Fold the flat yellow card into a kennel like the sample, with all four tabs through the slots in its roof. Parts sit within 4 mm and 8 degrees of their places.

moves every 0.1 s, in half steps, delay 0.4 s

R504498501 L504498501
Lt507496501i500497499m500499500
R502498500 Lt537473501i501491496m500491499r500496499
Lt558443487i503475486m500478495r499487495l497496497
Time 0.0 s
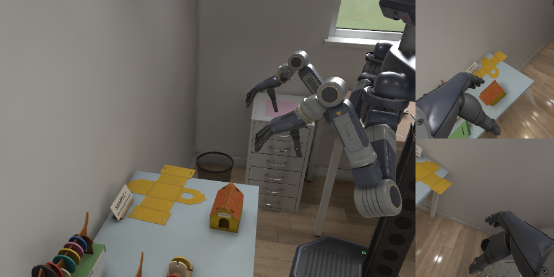C529 R560648584500600500407500537096t515488623i521606624m504606625r487607622l472604602e631651548 L557635476500600500593500463096t515512623i521394624m504394625r487393622l472396602e615644432

Lt550418467i505470479m500461483r496472485l494491493
L502498502t510412453i505470475m500465479r496469480l490484486
Lt486438464i503484485m500478483r496479484l491484485
Lt480469481i501495495m501491491l494492492
Lt488490495i501499498m501499499
Lt494502506i501508508m500524517r501511509l499501500
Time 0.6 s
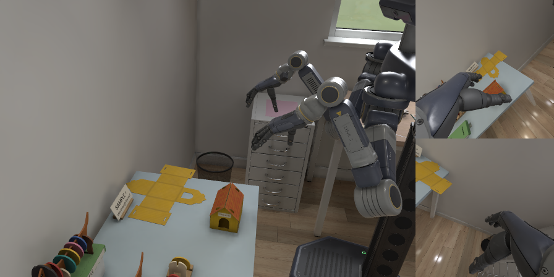C529 R560648584500600500407500537096t515488623i521606624m504606625r487607622l472604602e631651548 L557635476500600500593500463074t574460612i524373613m504370620r486379616l470394601e615643432

Lt491511513i502518514m500582518r504558521l502525513
Lt484517516i502523516m501607479r507597494l511566504
Lt478518512i502517510m501581443r506588452l517577471
Lt483511505i501508504m501532445r505545440l512551450
Lt489506502i501502500l507515460
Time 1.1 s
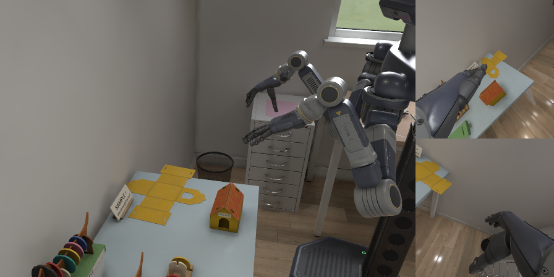C529 R560648583500600500407500537096t515488623i521606624m504606625r487607622l472604602e631651548 L557635477500600500593500463029t560399576i527361602m505349604r482358600l461383592e615643432

Li500501500m500499493l502499484
Lt500503501i500499499r500500496l501499495
Rt507504501i500503499m500501500 Lt501502500r500500498
Rt537527501i501509496m500509499r500504499 Lt500501500m500500499
Rt558557487i503525486m500522495r499513495l497504497
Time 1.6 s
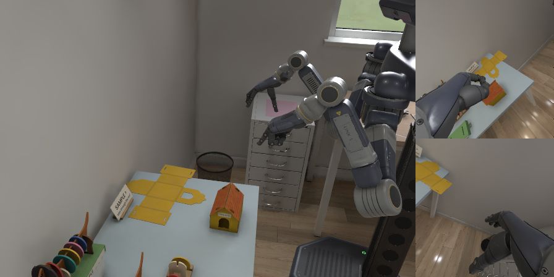C529 R560648583500600500407500537096t515488623i521606624m504606625r487607622l472604602e631651548 L557635476500600500593500463000t534419594i529390623m505460566r490463563l478464559e615643432

Rt550582467i505530479m500539482r497528485l494509493
Rt511588453i505530475m500535479r496531480l490516486
Rt486562464i503516485m501522484l491516485
Rt479531482i501505495m501507493r498509492l494508492
Rt487510496i501501498m500499501
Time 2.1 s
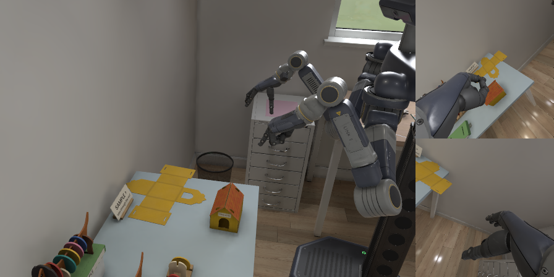C529 R560648584500600500407500537089t552512624i522615620m504616624r487612620l471605602e631651548 L557635477500600500593500463000t533422595i528393624m505460564r490462559l478463554e615643432

Rt494497506i501491508m500469519r500487510l499499500
Rt491489513i502482514m500415514r503439520l502475513
Rt484483516i502477515m501395471r506402491l511434504
Rt476482512i502483510m501425444r506414450l517423470
Rt482491504r503457439l512449450
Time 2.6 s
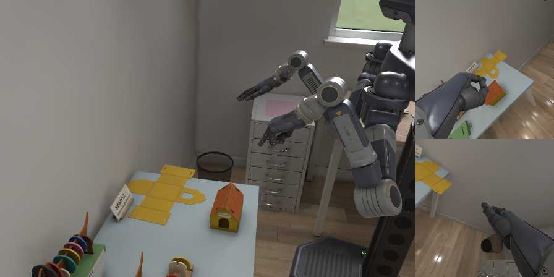C529 R560648584500600500407500537030t560601576i527640601m505651604r483642601l462618591e631651548 L557635477500600500593500463000t533422595i528393624m505460564r490462559l478463554e615643432

Rt491495501i500497501r501493463
Rt498497500i500501499m500500493l502501484
Rt500499499i500501498m500501495
Ri501503498 B502503502
Rt500498500i501503498l500500499 B506511506
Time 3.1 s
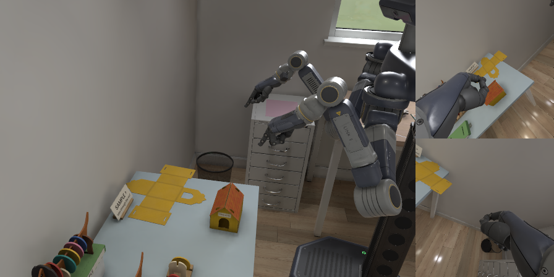C529 R560648583500600500407500537000t535582594i529610622m505540573r489536570l476536571e631651548 L557635477500600500593500463000t533422595i528393624m505460564r490462559l478463554e615643432

Ri501503498 B513521511
Rt499499501i500503498 B519532517
Ri500504497 B524541522
Ri500504497 B527548525
Ri501504497 B530552527
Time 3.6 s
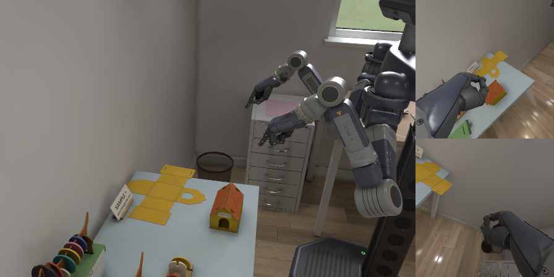C529 R558648582500600500407500537000t533579594i528607624m505540564r490537559l478537555e629651547 L557634475500600500593500463000t533422595i528393624m505460564r490462559l478463554e614643431

Ri501504497 B531554529
Ri501504497 B531554529
Ri500504497 B530552528
Ri500504497 B528548526
Ri500504497 B524542522
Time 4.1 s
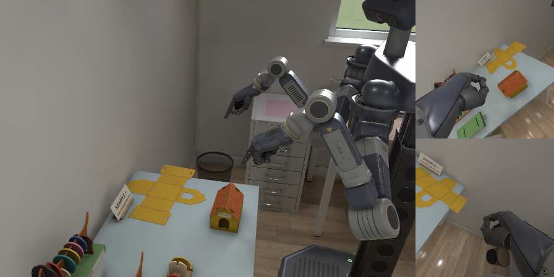C529 R533648555500600500404500529000t532578595i528606624m505540564r490537559l478537555e608651526 L541635448500600500596500471000t533422595i528393624m505460564r490462559l478463554e603643409

Ri501504497 B519534518
R506498507i501504497 B514525513
Ri501504497 B508514508
hold
hold
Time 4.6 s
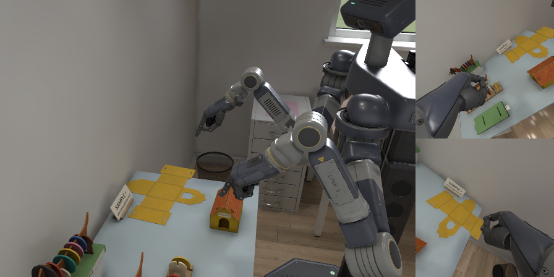C529 R510648522500600501402500519000t532578595i528606624m505540564r490537559l478537555e585651499 L527635417500600500598500481000t533422595i528393624m505460564r490462559l478463554e592643382

hold
hold
hold
hold
hold
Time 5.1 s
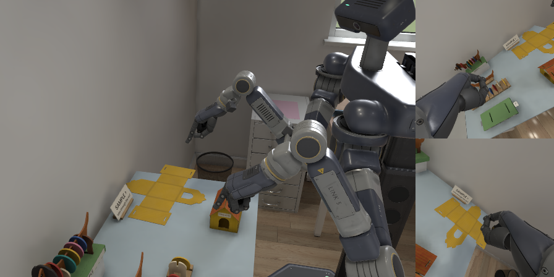C529 R503648511500600500401500516000t532578595i528606624m505540564r490537559l478537555e580651492 L524635406500600500599500484000t533422595i528393624m505460564r490462559l478463554e590643375

hold
R496502520501492498500 L524514499500500506500e545516506
R485506537500482494500 L546536493499500513500e596538519
R468510550501474492500 L566554488498500521500e624574556
R458514554502470490500 L574566488496500524500e618610606
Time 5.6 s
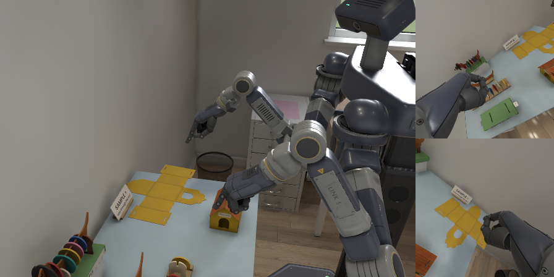C529 R502648510500600500401500516000t532578595i528606624m505540564r490537559l478537555e580651492 L523635405500600500599500484000t533422595i528393624m505460564r490462559l478463554e590643375

R454516552503472493500 L567562491496498526500e594616639
R457518547502474494500 L556554495496496526500
R459518541502476494500 L547548496494494524500
R462518534504480495500 L535538499494494519500
R465516531503482497500 L526532504493494517500
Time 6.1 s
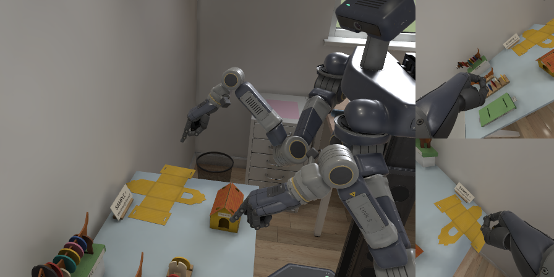C529 R496650520506600502400506498000t532578595i528606624m505540564r490537559l478537555e570647497 L536646403486599499598513484000t533422595i528393624m505460564r490462559l478463554e614659388

R466516529503482497500 L524530506493494517500
R466518529503482497500 L517524507493494517500
R467520527503482499500 L506520511493494517500e349494608
R468522524501482498500 L499518517491494516500e363474599
R468522524503482499500 L500520522492494514500e393460590
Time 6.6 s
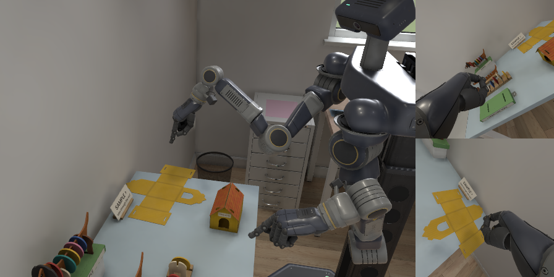C529 R485655531511599507404513477000t532578595i528606624m505540564r490537559l478537555e559643506 L546658402465593492593534488000t533422595i528393624m505460564r490462559l478463554e613683432

R468524526503482499500 L491522527494496515500e411448589
R468530526503480499500 L476520538492500514500
R466536525503478499500 L464520546490502513500e413410594
R463544526504476500500 L452518552491506511500e423398587
R462558528506470500500 L437518558494512508500e466404588
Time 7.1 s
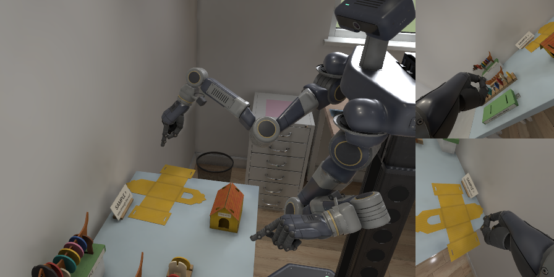C529 R475661538513598512409516461000t532578595i528606624m505540564r490537559l478537555e552640515 L546664405451586483587548491000t533422595i528393624m505460564r490462559l478463554e576680462

R468568526506466500500 L429518561495520502500
R476576520506466502500 L427518561494526498500
R488572514506470502500 L428518559496530494500
R499558508504476502500 L424518557499532491500
R503534503501484503500 L426520553498534490500e523508507
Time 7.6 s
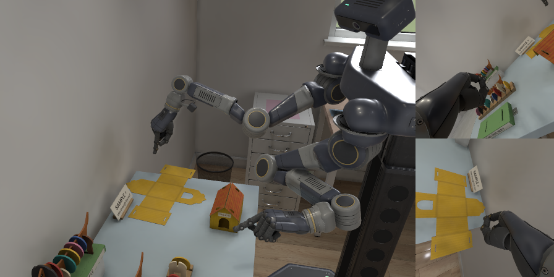C529 R464673545511598519421520442000t532578595i528606624m505540564r490537559l478537555e546638527 L534670417441578480580557484000t533422595i528393624m505460564r490462559l478463554e557656487

R503514499 L427520550498534490500e511516494
L430520549496534488500e502524484
L431520547496534488500e493526475
L434520544496534488500e482522471
L437520543495534487500e474516468
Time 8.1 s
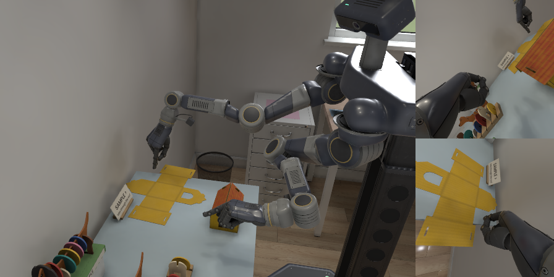C529 R460690549505597525438522425000t532578595i528606624m505540564r490537559l478537555e544639536 L513676434442581494576551459000t533422595i528393624m505460564r490462559l478463554e566652497

L437522543495534487500e468510467
L437522543495534487500e464504467
L438522544493534486500e459498468
L438520544492534488500e456492471
L438520545492532488500e454486470
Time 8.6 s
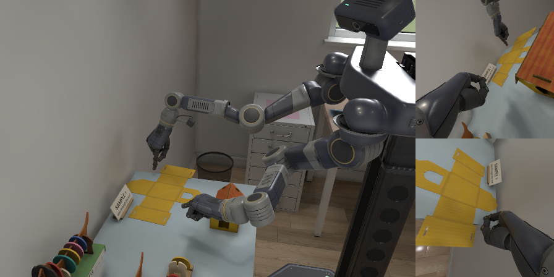C529 R460691549504597524438522424000t532578595i528606624m505540564r490537559l478537555e544639536 L494682448453588508564540434000t533422595i528393624m505460564r490462559l478463554e563657491

L439520546492532488500e452480469
L439522546489532489500e449474466
L439522546489532489500
L450518542490530492500
L462514534492522494500
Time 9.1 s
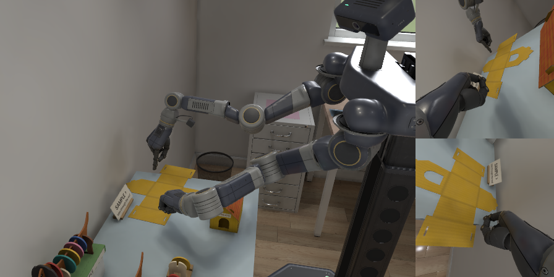C529 R460691549504597524438522424000t532578595i528606624m505540564r490537559l478537555e544639536 L476689461469594514543527414000t533422595i528393624m505460564r490462559l478463554e552656482

L476508520495514496500
L492502510
hold
hold
hold
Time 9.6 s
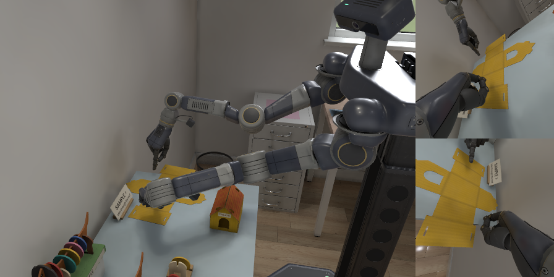C529 R460691549504597524438522424000t532578595i528606624m505540564r490537559l478537555e544639536 L462695472483598511519515403000t533422595i528393624m505460564r490462559l478463554e540649473

hold
R504498502 L503498499
R506496502 L504498500
hold
hold
hold
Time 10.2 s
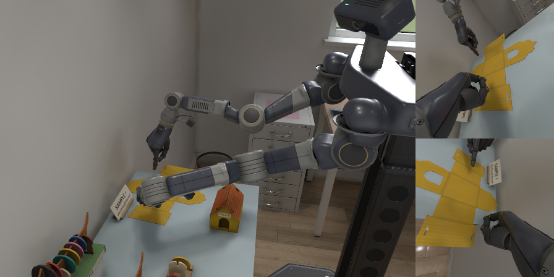C529 R460691549504597524438522424000t532578595i528606624m505540564r490537559l478537555e544639536 L460695473484598511517514402000t533422595i528393624m505460564r490462559l478463554e538648472

L500514500
L499528502
R503498499 L500530500
L502522501
L503516499
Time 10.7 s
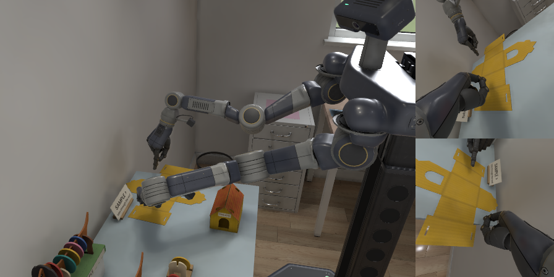C529 R460690549504597524438522424000t532578595i528606624m505540564r490537559l478537555e545639536 L461695473484598512517514402000t533422595i528393624m505460564r490462559l478463554e538648472

L502512501
Li501497498
Li501497498
Li501497498
Li501497497
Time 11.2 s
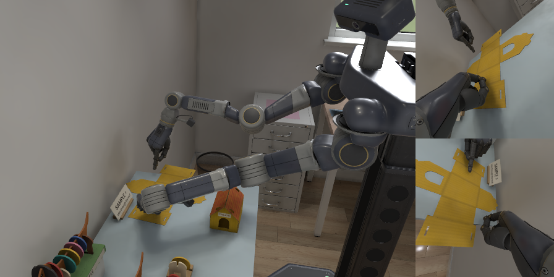C529 R460690549504597524438522424000t532578595i528606624m505540564r490537559l478537555e545639536 L460702474484598512517514402000t533422595i528393624m505460564r490462559l478463554e539650470

L506502500i500496497
L524504506i500497496
L540502513i500498496e528516531
L558500518497500501500i501500498e541522541
L570500520e552528541
L560498518i500499501e545524532
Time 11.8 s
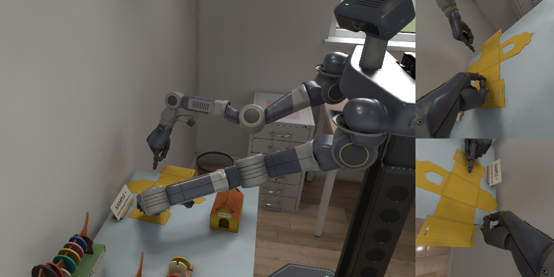C529 R460690549504597524438522424000t532578595i528606624m505540564r490537559l478537555e545639536 L460703474484598512517515402000t533422595i529390622m505460564r490462559l478463554e539650470

L542500513i500501503e529514519
L519502506e511506505
L503504499i500500501
Li500503501
Li500504502
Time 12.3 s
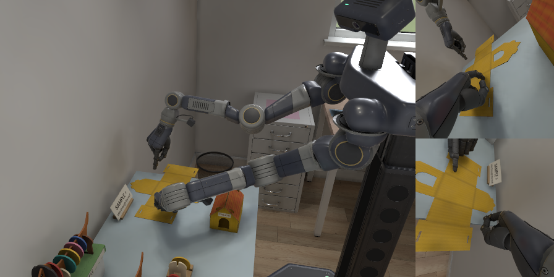C529 R461690549504597524438522424000t532578595i528606624m505540564r490537559l478537555e545639536 L475703478483598511517514402000t533422595i529388619m505460564r490462559l478463554e551657480

Li500505502
Li500506502
L498498499
L493480497i499506502
L482466492498498499500
L456476486500496500500i500500501
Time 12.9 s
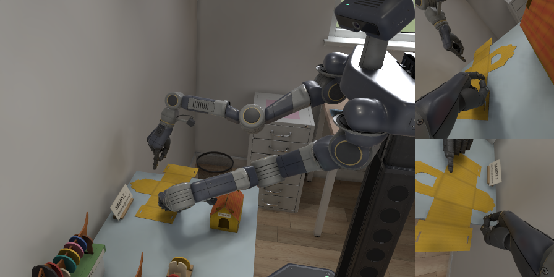C529 R460690549504597524438522424000t532578595i528606624m505540564r490537559l478537555e545639536 L477704479484598512517514402000t533422595i529387620m505460564r490462559l478463554e553658481

L438496483500494500500i500498499
L458512487i500497499
L487518495
L503516499
L504510502
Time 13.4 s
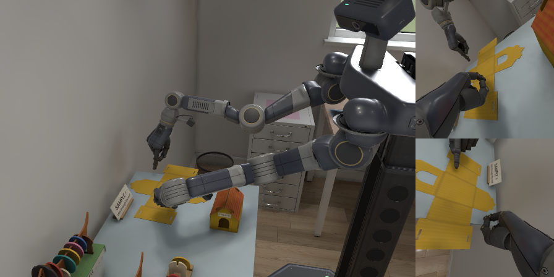C529 R460690549504597524438522424000t532578595i528606624m505540564r490537559l478537555e545639536 L471699477484598511518514403000t533422595i528393622m505460564r490462559l478463554e548655479

L502506501
hold
hold
hold
L517502505i500501500e508502512
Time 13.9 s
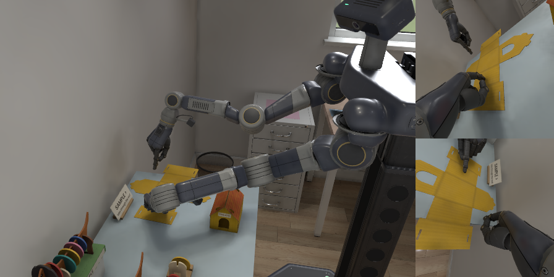C529 R460690549504597524438522424000t532578595i528606624m505540564r490537559l478537555e545639535 L466703475484598511520514403000t533422595i528390621m505460564r490462559l478463554e544654475

L533502509i500502500
L548502516i501502501
L553500518
L548500516i502502501
L537502511i502503501
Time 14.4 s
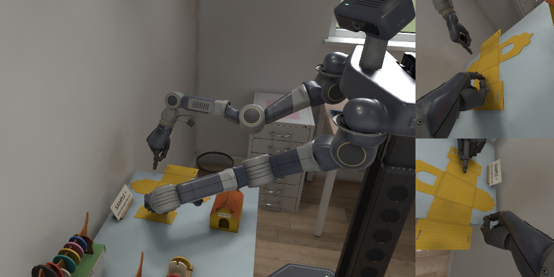C529 R460690549504597524438522424000t532578595i528606624m505540564r490537559l478537555e545639536 L466703475484598511520514403000t533422595i528389621m505460564r490462559l478463554e545654476

L517504505
L503506499
Li501503501
hold
L502504501
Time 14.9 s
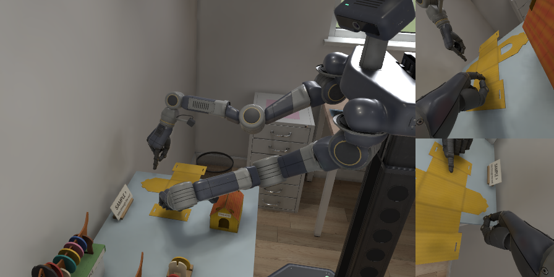C529 R461690549504597524438522424000t532578595i528606624m505540564r490537559l478537555e545639536 L478703479483598511520515403000t533422595i529389621m505460564r490462559l478463554e555659482

Li500504502
R501502498502498501500 Li500505502
R492520494504490502500
R485538489503484503500
R489536489501488503500 Li500505501
R501522492500496500500
